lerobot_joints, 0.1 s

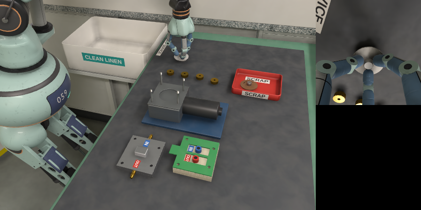R joints -30 37 97 -7 38 41, 435 263 38, 0 0 -100, 99 -11 0, 18, tips 0 -17 146, 15 8 146, -15 8 146. Torso joints 258. Base. Camera 595 -674 603, -21 73 -66, 97 23 -6
{"j1.pos": -29.7, "j2.pos": 37.5, "j3.pos": 97.3, "j4.pos": -7.1, "j5.pos": 37.7, "j6.pos": 41.1, "grip.pos": 13, "thumb_x.pos": 0.0, "thumb_y.pos": -17.1, "thumb_z.pos": 146.2, "index_x.pos": 14.8, "index_y.pos": 8.4, "index_z.pos": 146.3, "middle_x.pos": -14.9, "middle_y.pos": 8.5, "middle_z.pos": 146.3, "t1.pos": 258.3, "forward.pos": 0.0, "left.pos": 0.0, "turn_left.pos": 0.0}

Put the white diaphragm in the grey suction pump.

{"j1.pos": -29.7, "j2.pos": 37.5, "j3.pos": 97.3, "j4.pos": -7.0, "j5.pos": 37.6, "j6.pos": 41.1, "grip.pos": 8, "thumb_x.pos": 0.0, "thumb_y.pos": -13.1, "thumb_z.pos": 146.2, "index_x.pos": 10.9, "index_y.pos": 6.4, "index_z.pos": 146.3, "middle_x.pos": -11.0, "middle_y.pos": 6.6, "middle_z.pos": 146.3, "t1.pos": 258.3, "forward.pos": -0.1, "left.pos": 0.0, "turn_left.pos": 0.0}
